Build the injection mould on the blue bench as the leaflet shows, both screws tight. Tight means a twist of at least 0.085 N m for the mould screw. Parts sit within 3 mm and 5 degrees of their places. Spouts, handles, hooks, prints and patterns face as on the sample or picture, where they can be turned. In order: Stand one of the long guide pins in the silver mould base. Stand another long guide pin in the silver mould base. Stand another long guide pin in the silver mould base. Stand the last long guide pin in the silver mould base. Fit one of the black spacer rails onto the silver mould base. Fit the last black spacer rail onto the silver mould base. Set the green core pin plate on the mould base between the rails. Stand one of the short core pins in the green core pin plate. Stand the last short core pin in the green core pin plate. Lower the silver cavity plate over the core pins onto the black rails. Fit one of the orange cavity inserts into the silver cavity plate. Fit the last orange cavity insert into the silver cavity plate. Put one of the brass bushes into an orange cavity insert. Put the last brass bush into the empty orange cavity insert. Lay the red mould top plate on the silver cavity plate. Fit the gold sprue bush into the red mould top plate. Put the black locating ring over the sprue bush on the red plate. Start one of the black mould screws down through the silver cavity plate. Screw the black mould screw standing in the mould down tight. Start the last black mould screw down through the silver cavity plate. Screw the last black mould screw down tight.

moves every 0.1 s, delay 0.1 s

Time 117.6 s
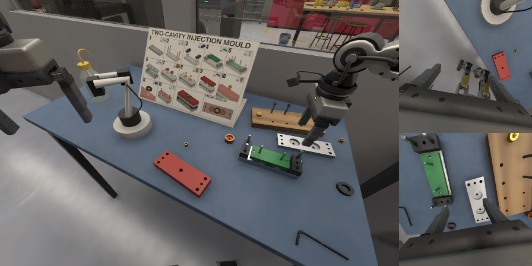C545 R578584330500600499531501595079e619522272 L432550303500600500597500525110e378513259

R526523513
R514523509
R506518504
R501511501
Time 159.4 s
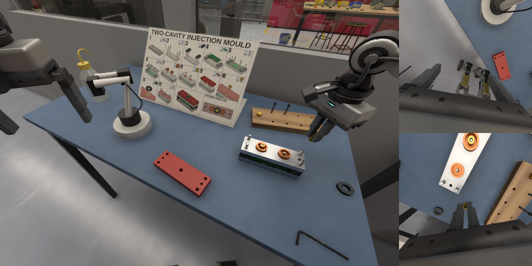C545 R575580322501600500469500595011e622523266 L432550303500600500597500526110e378513259

R461501485
R472508489
R485511495
R495510498
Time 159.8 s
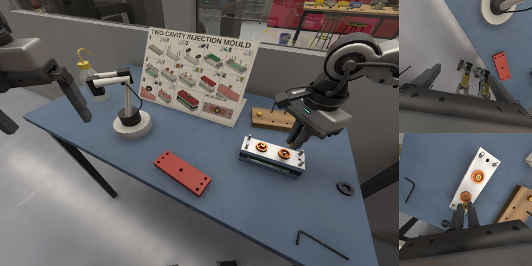C545 R560581316501600500469500595011e618520273 L432550303500600500597500526110e378513259

hold
hold
hold
hold
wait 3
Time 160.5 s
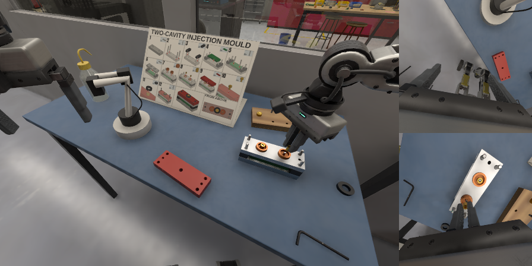C545 R560583316500600500469500595011e618521274 L432550303500600500597500526110e378513259

R500504502
R499509502501500499500
R499510501
R500507500
R500506500
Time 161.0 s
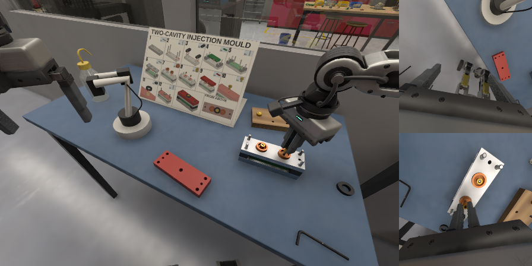C545 R559586316501600501469500595011e617522275 L432550303500600500597500526110e378513259

R500507500
R500508500
R500508500
hold
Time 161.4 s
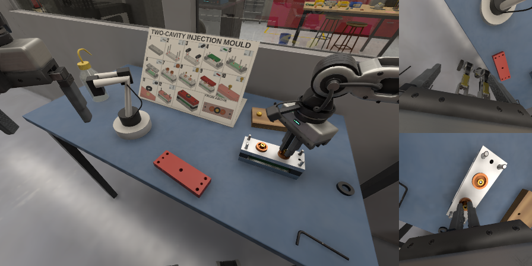C545 R560589316501600501469500595011e617523275 L432550303500600500597500526110e378513259

hold
hold
R500503500500500500511
hold
hold
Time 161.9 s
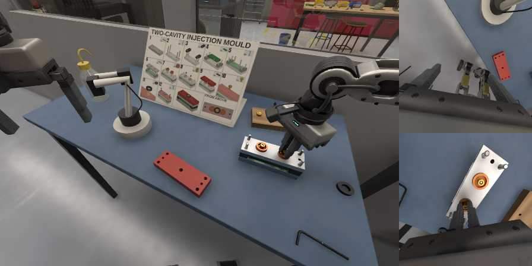C545 R560589317501600501469500595011e617523275 L432550303500600500597500526110e378513259

hold
R501499500
R501493500
R496483500500501500500
R488474499500504500500e495487505
